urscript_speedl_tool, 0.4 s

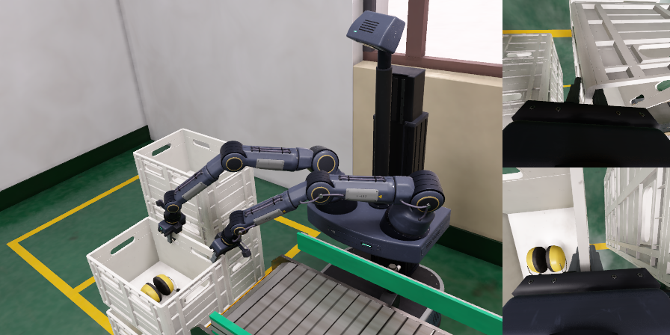R -455 1169 1582, -22 95 21, 66 -1 75, 12. L -250 1141 1398, -49 84 22, -66 -20 -73, 20. Camera 1681, -5 48 88, 99 10 0

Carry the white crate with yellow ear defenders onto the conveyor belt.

speedl(in_tool([0.021, 0.001, -0.072, 0.01, -0.01, 0.02]), a=5) # right
rq_move(255) # right
speedl(in_tool([-0.037, 0.022, -0.063, 0.01, -0.01, 0.00]), a=5) # left
rq_move(255) # left
